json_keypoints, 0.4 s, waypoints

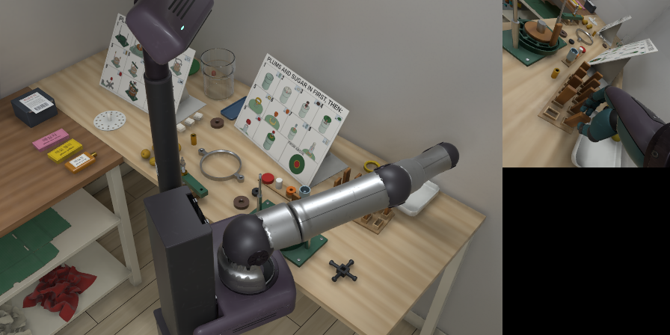R 647 201 112, 0 0 -100, -44 90 -1, 19, tips 15 30 124, 23 64 125, 6 64 125, -10 40 66, -22 39 59. Base. Camera -295 -740 1391, 32 66 -68, 90 -43 1
{"arm": {"points": [646.7, 201.6, 231.9, 655.7, 183.5, 112.0, 638.5, 218.7, 111.8], "thumb": [15.0, 29.8, 124.3], "index": [23.4, 64.0, 125.4], "middle": [6.3, 64.0, 125.2], "ring": [-9.8, 40.1, 65.8], "little": [-21.5, 38.8, 59.4]}, "base": [0.0, 0.0, 0.000]}

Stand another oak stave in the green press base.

{"arm": {"points": [646.7, 201.8, 232.0, 654.2, 186.9, 112.1, 640.1, 215.8, 112.0], "thumb": [15.0, 33.8, 125.3], "index": [21.4, 62.0, 125.4], "middle": [5.2, 60.5, 124.2], "ring": [-9.9, 40.1, 65.7], "little": [-21.3, 38.8, 59.5]}, "base": [-0.1, 0.0, 0.000]}
